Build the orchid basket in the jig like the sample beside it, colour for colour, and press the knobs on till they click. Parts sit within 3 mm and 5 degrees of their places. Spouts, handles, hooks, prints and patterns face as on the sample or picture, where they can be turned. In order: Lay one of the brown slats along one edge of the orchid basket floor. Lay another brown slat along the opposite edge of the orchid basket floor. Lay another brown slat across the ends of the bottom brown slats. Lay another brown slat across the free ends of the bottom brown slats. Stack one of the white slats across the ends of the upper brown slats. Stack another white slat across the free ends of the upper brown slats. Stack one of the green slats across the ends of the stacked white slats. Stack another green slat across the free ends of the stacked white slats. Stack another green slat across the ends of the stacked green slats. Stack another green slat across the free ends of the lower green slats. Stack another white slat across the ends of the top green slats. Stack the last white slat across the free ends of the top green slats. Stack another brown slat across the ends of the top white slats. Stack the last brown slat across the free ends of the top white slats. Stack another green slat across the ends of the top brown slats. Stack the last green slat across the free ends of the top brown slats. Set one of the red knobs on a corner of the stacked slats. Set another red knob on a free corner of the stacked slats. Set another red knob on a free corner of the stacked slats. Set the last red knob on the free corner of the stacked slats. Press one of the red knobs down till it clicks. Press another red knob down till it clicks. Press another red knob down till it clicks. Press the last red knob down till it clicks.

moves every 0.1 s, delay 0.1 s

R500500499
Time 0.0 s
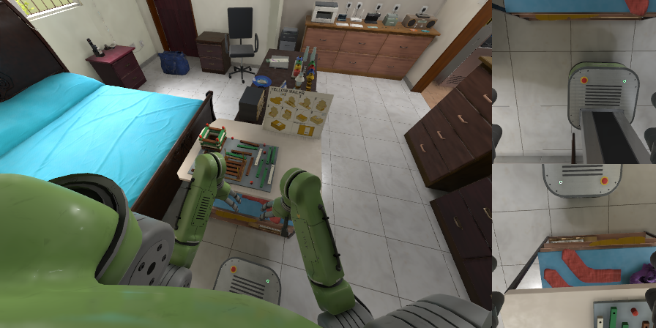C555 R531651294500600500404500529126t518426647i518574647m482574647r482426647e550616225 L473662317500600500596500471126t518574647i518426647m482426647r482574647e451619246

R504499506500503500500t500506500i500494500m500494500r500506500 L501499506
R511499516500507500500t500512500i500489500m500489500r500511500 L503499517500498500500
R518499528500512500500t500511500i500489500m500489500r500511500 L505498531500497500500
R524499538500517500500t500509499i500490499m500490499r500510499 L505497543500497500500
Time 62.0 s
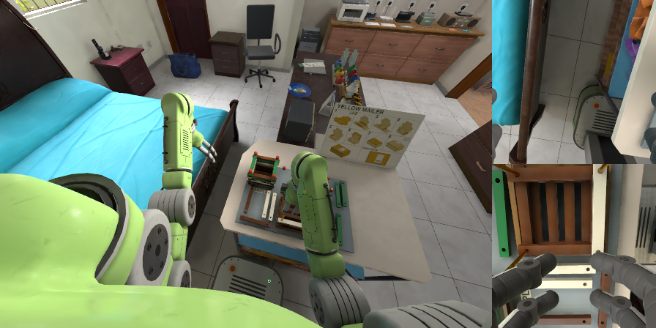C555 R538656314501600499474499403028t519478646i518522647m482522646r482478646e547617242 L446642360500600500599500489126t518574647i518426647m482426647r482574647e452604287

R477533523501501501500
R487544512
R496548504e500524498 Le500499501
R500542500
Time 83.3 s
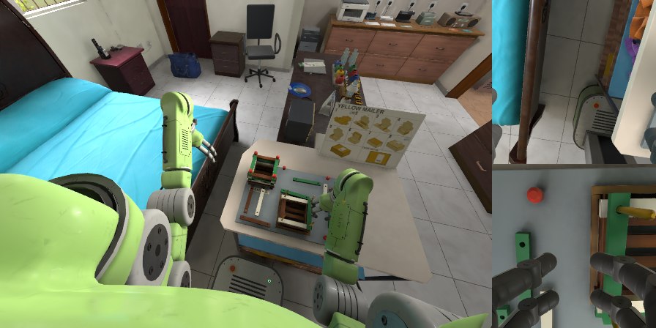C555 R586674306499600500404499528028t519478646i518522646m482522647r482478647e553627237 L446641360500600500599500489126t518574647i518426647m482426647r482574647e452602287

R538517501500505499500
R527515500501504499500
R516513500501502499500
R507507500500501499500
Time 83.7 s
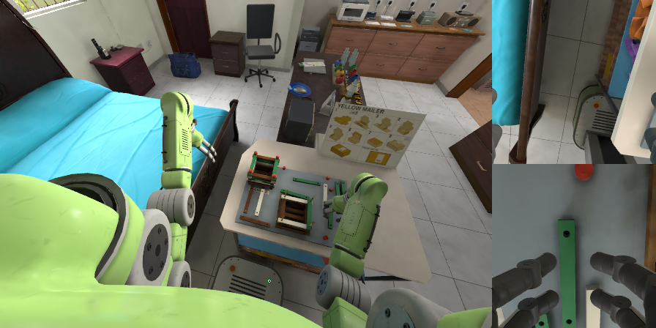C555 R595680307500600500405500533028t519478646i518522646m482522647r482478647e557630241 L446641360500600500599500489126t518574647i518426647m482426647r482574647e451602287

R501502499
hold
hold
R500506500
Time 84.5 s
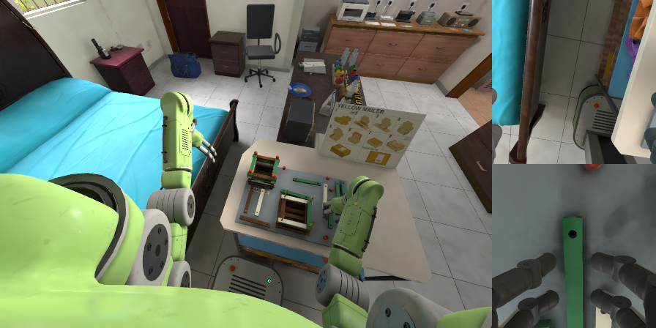C555 R596687307500600500406500533028t519478646i518522646m482522647r482478647e557632241 L446641360500600500599500489126t518574647i518426647m482426647r482574647e452602287

R500507499
hold
R500501499
hold
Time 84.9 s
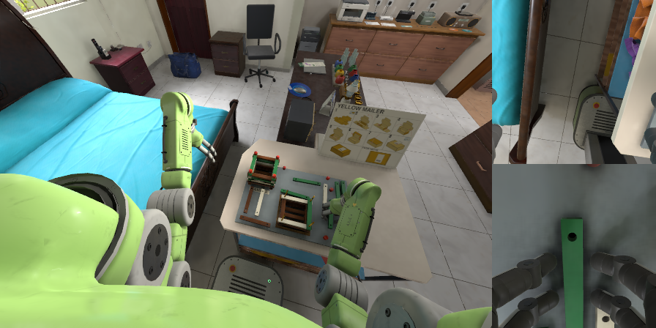C555 R596688308500600500406500533028t519478646i518522646m482522647r482478647e557633241 L446641360500600500599500489126t518574647i518426647m482426647r482574647e452602287

hold
Rt499505500i500495500m500495500r500505500
R500501500
Rt500505500i500495500m500495500r500505500
R501501499500501500500t500505500i500495500m500494500r500505500
Ri500496500m500494500r500504500
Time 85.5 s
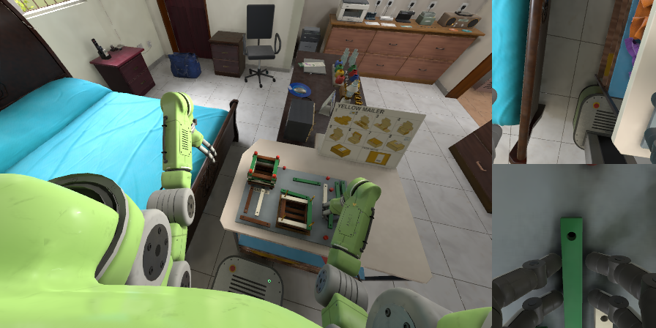C555 R596688308500600500406500533016t518484647i518516647m482519647r482484647e557633242 L446641360500600500599500489126t518574647i518426647m482426647r482574647e452602287

Rt500501500i500499500m500496499r500501500
R501500499t500506497i500490496m500489495r500509496
R501498499t500512495i500481492m500481492r500517492
R500489499t500514494i500478490m500481492r500520491
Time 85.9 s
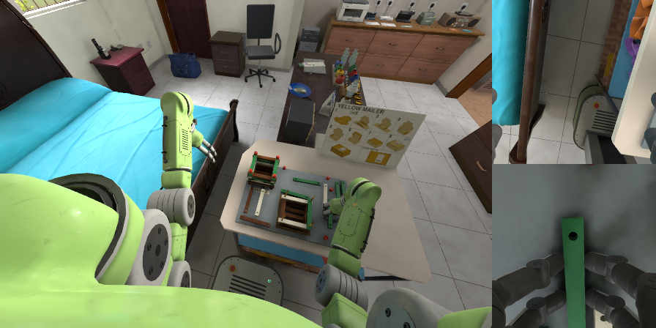C555 R596687308500600500406500534012t518486646i518514646m482515646r482487646e557632242 L446641360500600500599500489126t518574647i518426647m482426647r482574647e452602287

R498477498t500515493i500478489m500481492r500521490
R494465499
R489458500i500479490r500520491
R481456500
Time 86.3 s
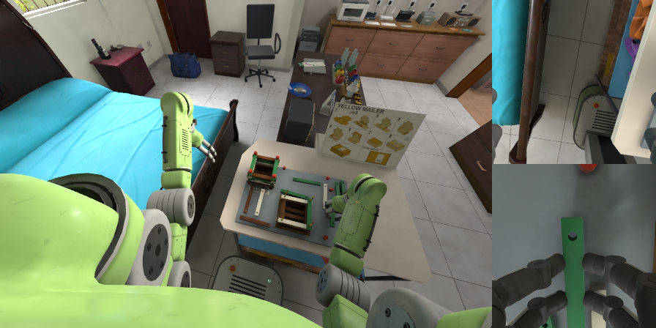C555 R595676308500600500406500534011t518487646i518514646m482515645r482487645e557628242 L446641360500600500599500489126t518574647i518426647m482426647r482574647e452602287

R473459500
R465466501499499500500
R459473501499498501500
R455479501500497501500e491481492 Le500501501
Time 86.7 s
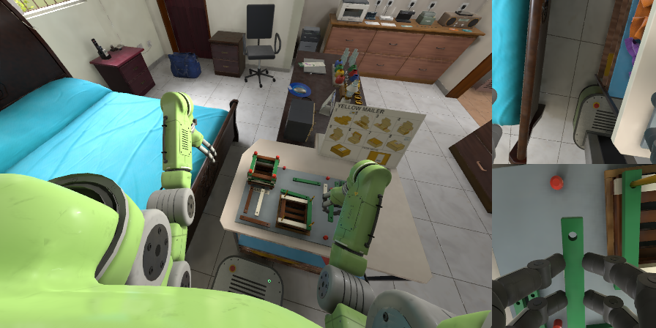C555 R580659308500600500405500532011t518487646i518514646m482515645r482487645e553621240 L446641360500600500599500489126t518574647i518426647m482426647r482574647e452602287

R453485501
R451489501500498501500
R451493501500497501500
R452497502
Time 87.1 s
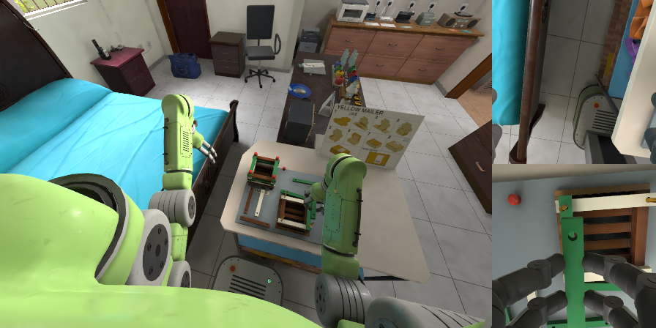C555 R561656310501600500404500529011t518487646i518514646m482515645r482487645e550618237 L446643360500600500599500489126t518574647i518426647m482426647r482574647e452604287

R456502501500498501500
R469508500e496505502
R483512500500499501500e498505501
R493509499e499504500
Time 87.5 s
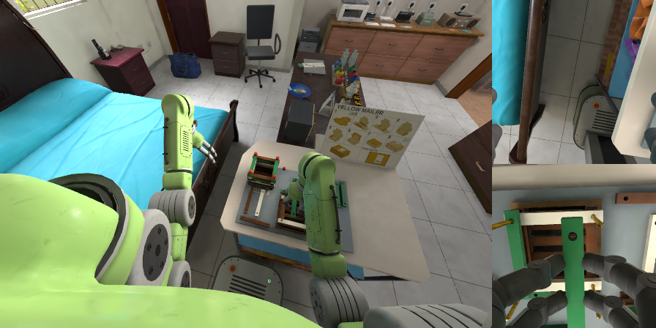C555 R545657310501600500404500527011t518487646i518514646m482515645r482487645e548620237 L446642360500600500599500489126t518574647i518426647m482426647r482574647e452604287

Re500502500
hold
hold
R495500500t500515493i500478489m500482493
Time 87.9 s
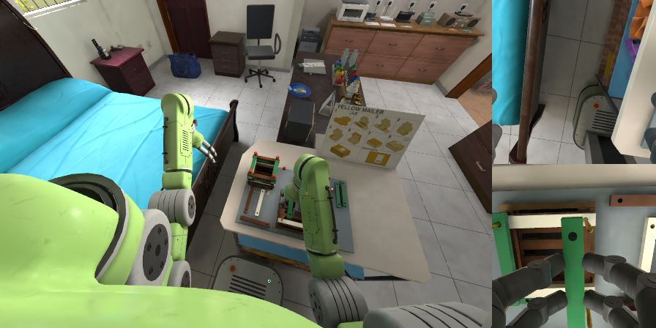C555 R544659310500600500404500527011t518487646i518514646m482515645r482487645e548620237 L446642360500600500599500489126t518574647i518426647m482426647r482574647e452604287

R491501501e499499503
R491503501500501500500e499498503
R493504501e499500501
R497506500e500503500
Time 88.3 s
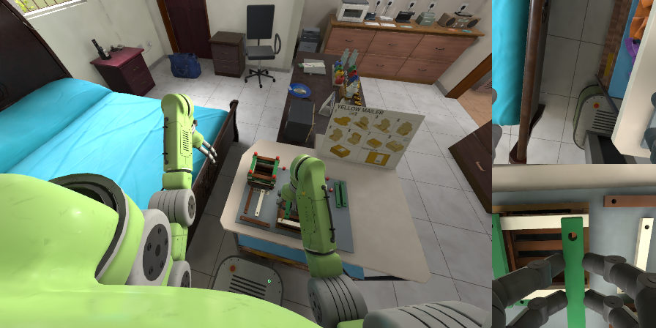C555 R541660311500600500404500528011t518487646i518514646m482515646r482487645e548620238 L446642360500600500599500489126t518574647i518426647m482426647r482574647e452604287

R500508499e500504499
R500514498
R500520499
R501526499
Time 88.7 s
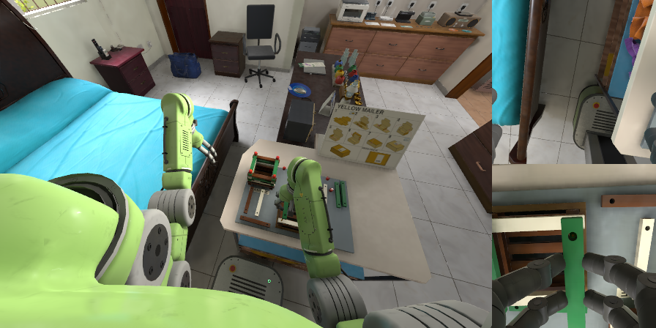C555 R540665311500600500404500528011t518487646i518514646m482515646r482487645e548623237 L446642360500600500599500489126t518574647i518426647m482426647r482574647e452604287

R501531499
R500526499
R500517499
R500508499
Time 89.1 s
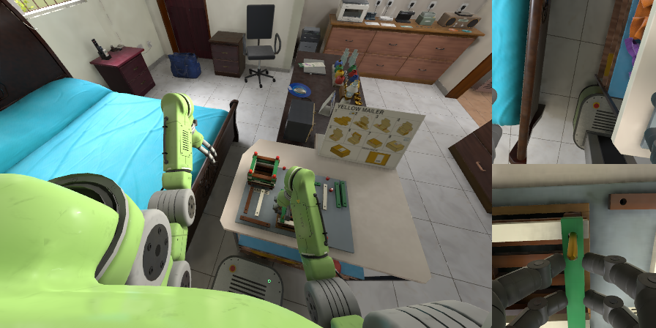C555 R540676311500600500404500528011t518487646i518514646m482515646r482487645e548629236 L446642360500600500599500489126t518574647i518426647m482426647r482574647e452604287

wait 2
Rt500511495i500483493m500487495r500514494
R501501499t500504498i500494498m500495498r500505498
Rt500499500i500501500m500501500r500499500
Rt500499500i500501500m500501500r500499500
R500500499t500498500i500501500m500501500r500498500
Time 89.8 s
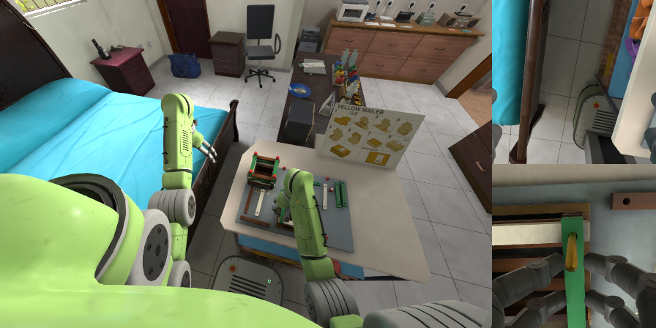C555 R540678312500600500404500528016t518485646i518516646m482517646r482485646e548629236 L446642360500600500599500489126t518574647i518426647m482426647r482574647e452604287

R500499499t500498500i500502500m500502500r500498500
R500496499t500495500i500505500m500505500r500495500
R501491499t500495500i500505500r500495500
R501482499r500495500
R501474500r500497501
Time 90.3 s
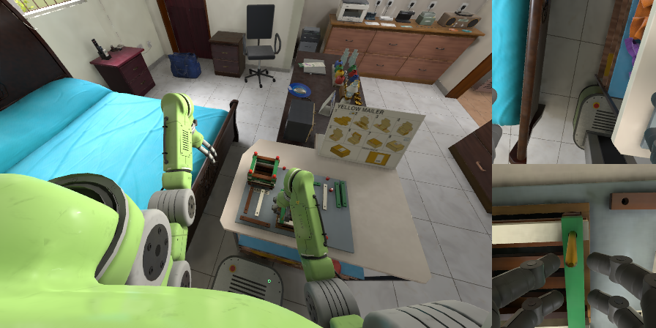C555 R540675311500600500404500528025t518480646i518520646m482521646r482481646e548628236 L446642360500600500599500489126t518574647i518426647m482426647r482574647e452604287

R505465505t500499501
R512460513
R520465524
R526477533500501500500
